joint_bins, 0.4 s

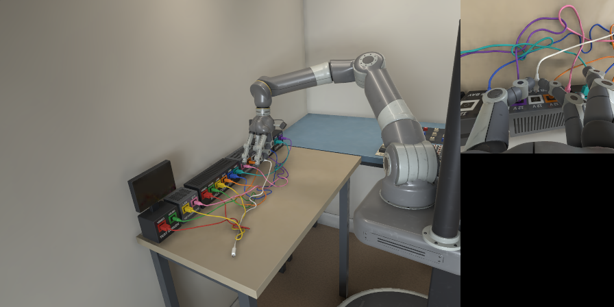R joints 58 58 76 88 -73 91 -100, 636 -85 67, -2 19 -98, -7 98 19, 5, tips 0 -17 175, 30 95 176, 0 11 177, -30 95 176. Torso joints 606. Base. Camera -143 940 653, 63 -67 -40, -76 -64 -13

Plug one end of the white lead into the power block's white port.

129 129 129 128 129 127 128 0 128 128 128 128 128 128 128 128 128 128 128 128 128 128 128 128
